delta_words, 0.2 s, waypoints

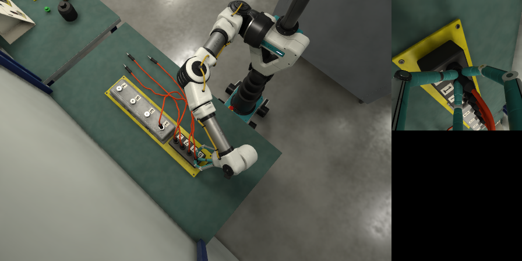R 7 1054 126, -60 80 7, -79 -60 11, 11, tips 0 -4 194, 12 10 198, -12 10 197. Camera 1141, 0 97 25, 100 0 0

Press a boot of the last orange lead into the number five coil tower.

R left 1 down 1 tipaway 0 close 1t500508497i477484490m523484490
